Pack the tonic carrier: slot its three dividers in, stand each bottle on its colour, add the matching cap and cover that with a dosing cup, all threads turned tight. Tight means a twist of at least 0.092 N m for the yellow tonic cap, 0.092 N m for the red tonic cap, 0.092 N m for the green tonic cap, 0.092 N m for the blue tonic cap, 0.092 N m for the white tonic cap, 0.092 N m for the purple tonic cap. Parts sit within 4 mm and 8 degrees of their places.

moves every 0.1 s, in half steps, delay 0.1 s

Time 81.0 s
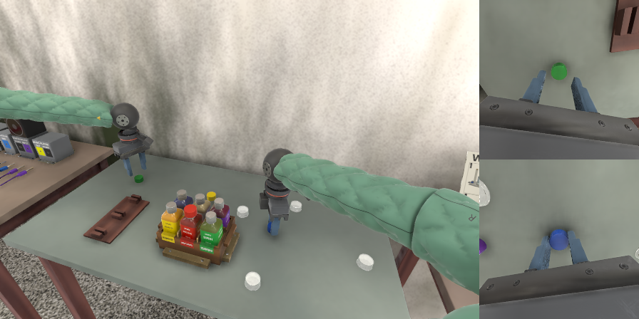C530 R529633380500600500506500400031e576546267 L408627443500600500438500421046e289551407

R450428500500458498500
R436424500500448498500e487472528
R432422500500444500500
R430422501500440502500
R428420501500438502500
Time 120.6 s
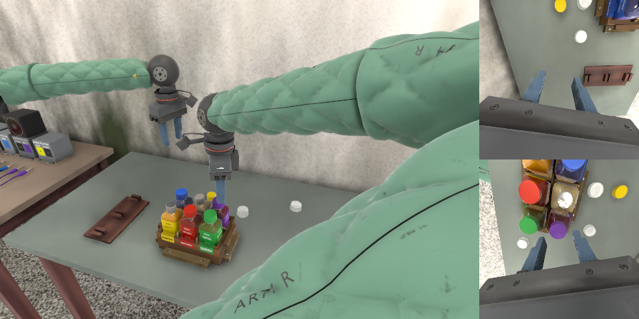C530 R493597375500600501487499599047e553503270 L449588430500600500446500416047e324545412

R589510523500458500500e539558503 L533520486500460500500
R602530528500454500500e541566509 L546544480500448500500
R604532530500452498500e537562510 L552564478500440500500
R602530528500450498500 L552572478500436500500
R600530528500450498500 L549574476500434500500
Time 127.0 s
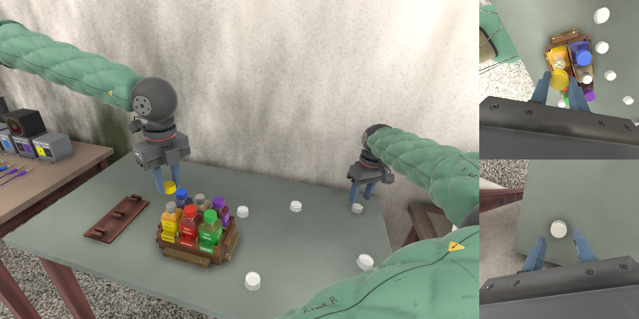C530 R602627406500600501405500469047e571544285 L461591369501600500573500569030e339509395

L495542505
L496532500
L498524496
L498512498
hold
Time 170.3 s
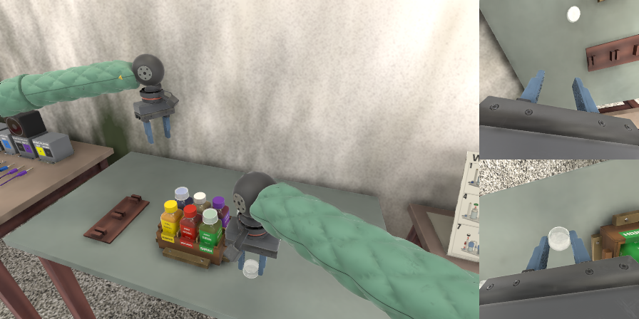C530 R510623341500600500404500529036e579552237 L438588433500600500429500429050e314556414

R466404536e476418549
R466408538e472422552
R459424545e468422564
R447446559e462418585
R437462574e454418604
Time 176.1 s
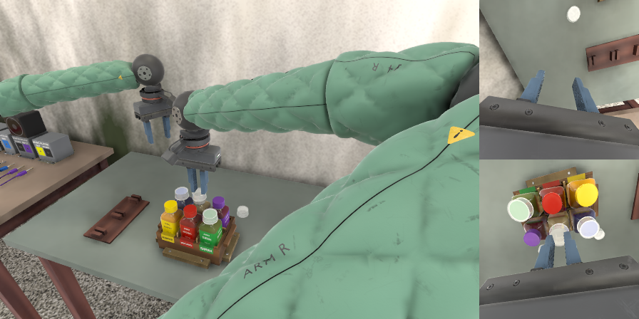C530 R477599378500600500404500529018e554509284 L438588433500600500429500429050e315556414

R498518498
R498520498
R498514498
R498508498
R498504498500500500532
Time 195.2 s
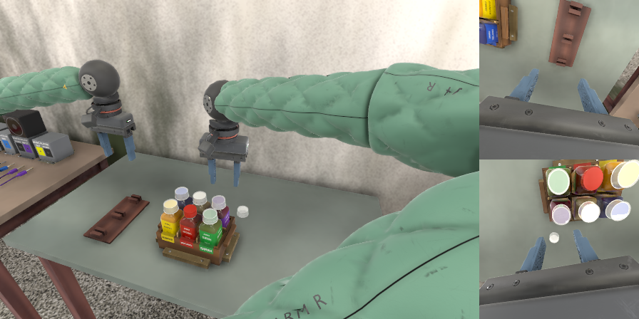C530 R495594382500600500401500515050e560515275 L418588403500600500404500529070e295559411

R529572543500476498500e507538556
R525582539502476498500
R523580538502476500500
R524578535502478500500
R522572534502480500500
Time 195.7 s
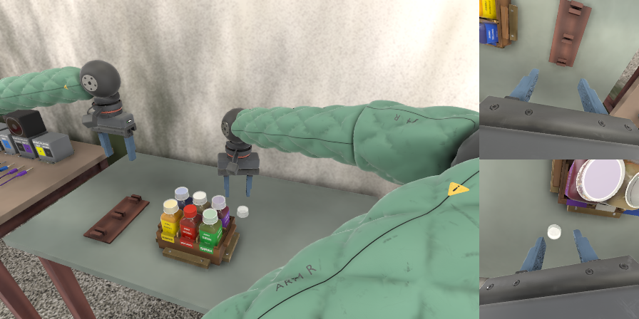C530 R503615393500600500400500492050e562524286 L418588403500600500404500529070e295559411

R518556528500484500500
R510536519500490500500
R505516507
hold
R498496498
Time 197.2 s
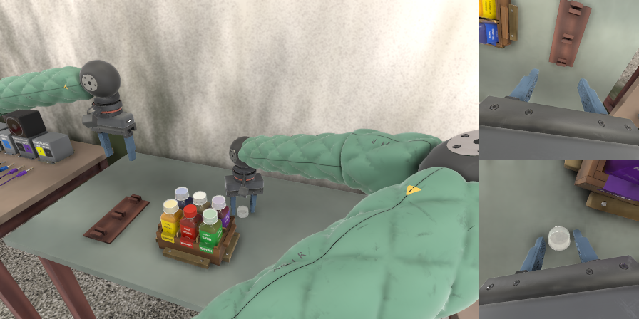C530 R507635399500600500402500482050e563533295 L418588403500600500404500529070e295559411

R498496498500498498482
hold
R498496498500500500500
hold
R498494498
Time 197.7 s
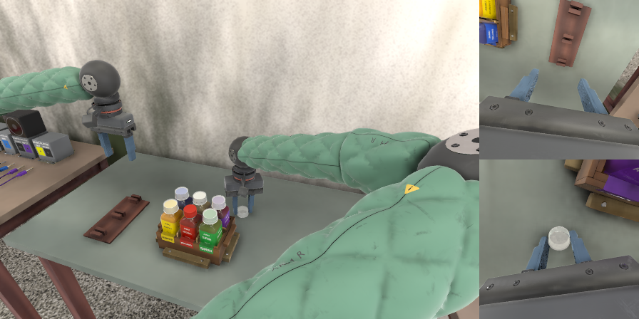C530 R507635399500600500402500481037e563533295 L418588403500600500404500529070e295559411

R498478498
R493456495
R484430486500504500500
R475416477500508500500
R468404472500510500500e492470481
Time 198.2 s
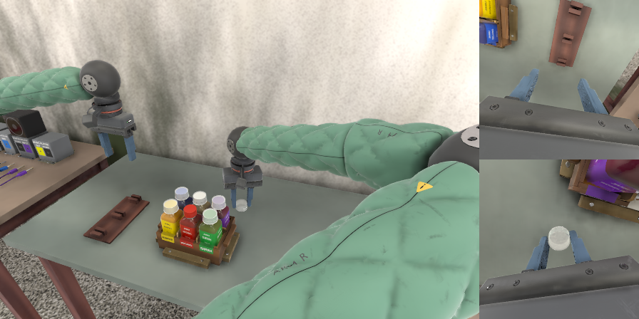C530 R505625397500600500401500483037e563530293 L418588403500600500404500529070e295559411

R466406470500510500500e492472481
R468406472500510500500e488468483
R466410470500510500500e486466486
R457428461498512500500e487470490
R446446450498514498500e487472490
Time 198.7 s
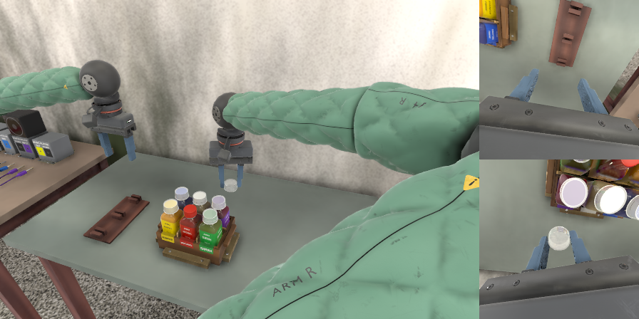C530 R497601389500600501400500493037e561520283 L418588403500600500404500529070e295559411

R436460441500518500500
R428466434500522500500
R429470434500522500500
R434472440498520500500
R448478454498514502500e488482501
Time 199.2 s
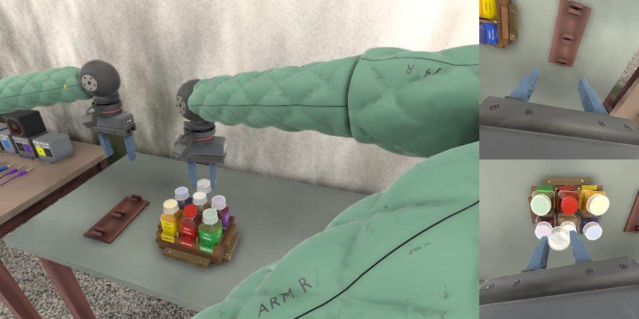C530 R480591373501600500401501511037e557510277 L418588403500600500404500529070e295559411

R464484468500510500500e493492505
R482492484e495498511
Re497500510
hold
hold
R498514496486500504500
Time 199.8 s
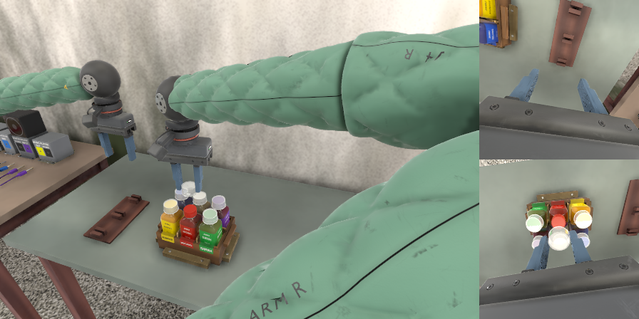C530 R474589368501600500402501517037e555507275 L418588403500600500404500529070e295559411

R498534496474500505500
R498540500468500506500
R498536500468500506500
R498526496476500503500
R497518494484500502500
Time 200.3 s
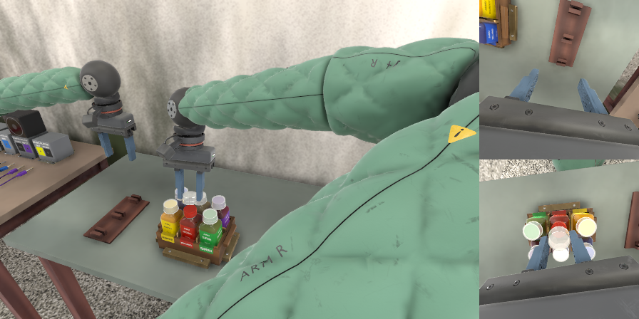C530 R474597368496598479402500517037e553509285 L418589404500600500404500529070e295559411

R497508492
R497502490
R497498490
R497498492504500500500
R497500494518500498500
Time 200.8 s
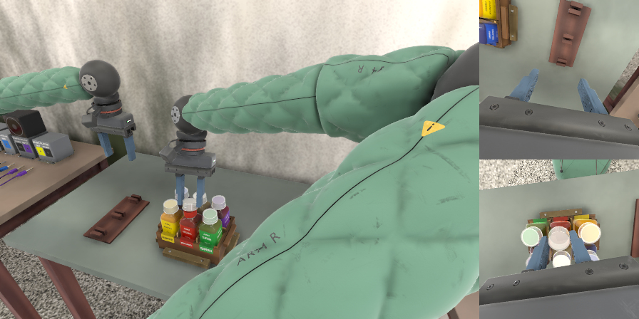C530 R473600366495596472402500517037e553510288 L418588403500600500404500529070e295559411

R498502496530500494500e513504474
R498502496535500494500
R498502498535500494510
R498500498522500495504
R498496498
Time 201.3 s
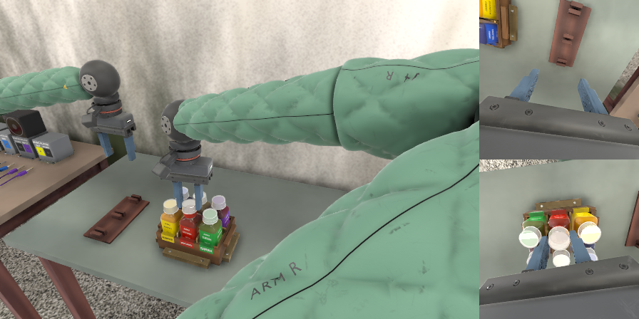C530 R473601365499600497401500517042e556510278 L418588403500600500404500529070e295559411

R498480502
R498464500
R498468498
R498484496502500500500
R498494498
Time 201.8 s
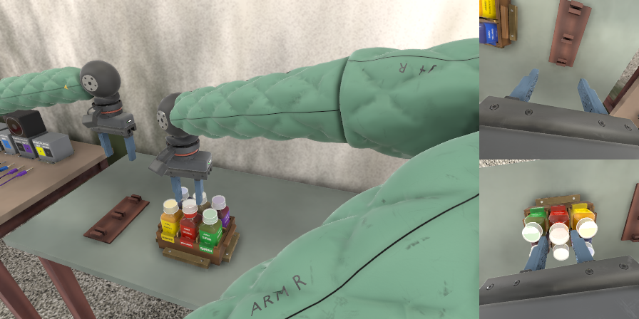C530 R473596366500600500402500517041e556508276 L418588403500600500404500529070e295559411

hold
R498498500500500500478
hold
hold
hold
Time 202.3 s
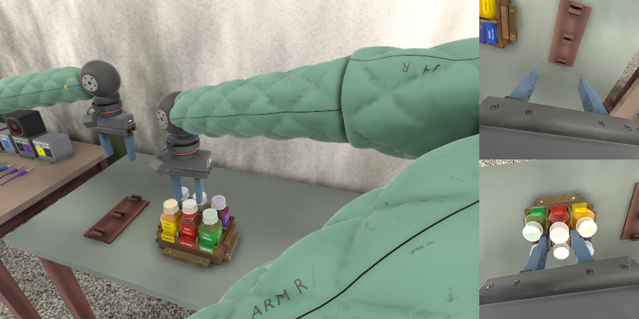C530 R473596366500600500402500517033e556508275 L418588403500600500404500529070e295559411

hold
R498504498
R498512498
R496514498
R496510498e502510520
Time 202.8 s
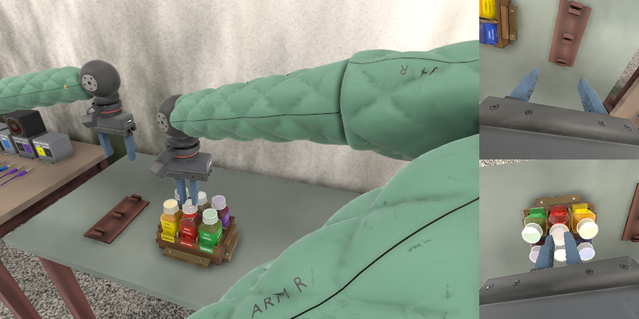C530 R473598365500600500402500517019e556508276 L418588403500600500404500529070e295559411

hold
hold
hold
R498508500
R498518500
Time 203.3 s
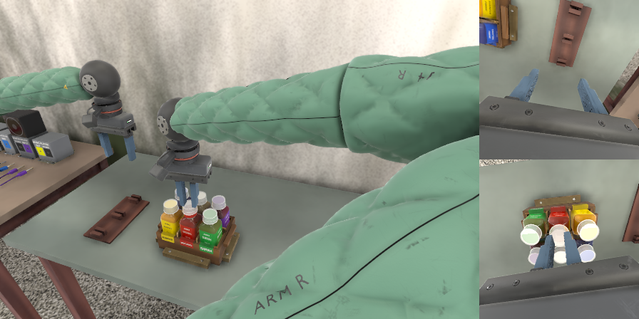C530 R473599365500600500402500517019e556509277 L418588403500600500404500529070e295559411

R498520498
R498514498
R498508498
R498506498500500500540
R498490498498500500540
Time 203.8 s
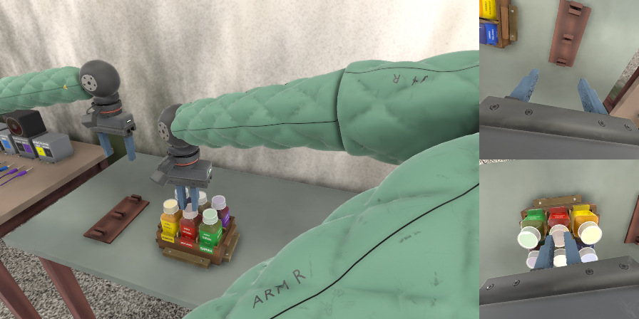C530 R473602365500600500402500517019e556510278 L418588403500600500404500529070e295559411

R502468496498500500540
R514444486500502500524
R529432470502506500500e518508447
R543430454502510500500e526520432
R552434449500510500500e527526426
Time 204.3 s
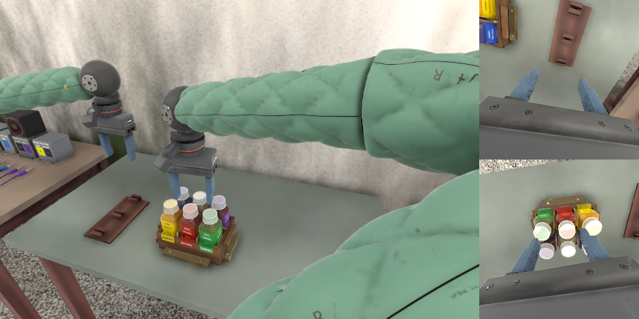C530 R478591361500600500402500520070e558510270 L418588403500600500404500529070e295559411

R556438451500510498500e526528428
R551444455498510498500
R536456465498508500500
R523468477
R510482487500502498500
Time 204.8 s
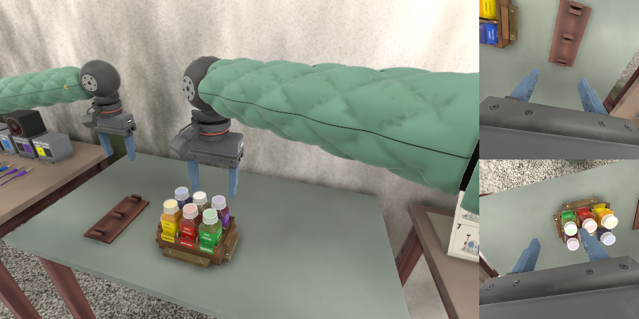C530 R491577350499600500404499528070e565517249 L418588403500600500404500529070e295559411

R501492494500502498500
hold
hold
hold
hold
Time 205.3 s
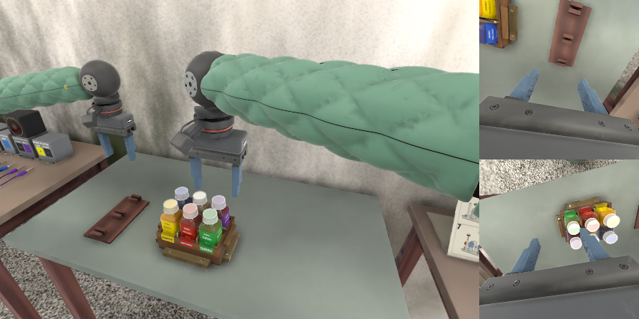C530 R492576349500600500404500529070e565518247 L418588403500600500404500529070e295559411

hold
hold
hold
hold
hold
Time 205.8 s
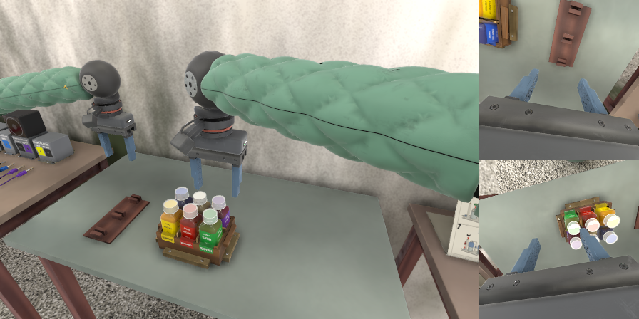C530 R492576349500600500404500529070e565518247 L418588403500600500404500529070e295559411

done
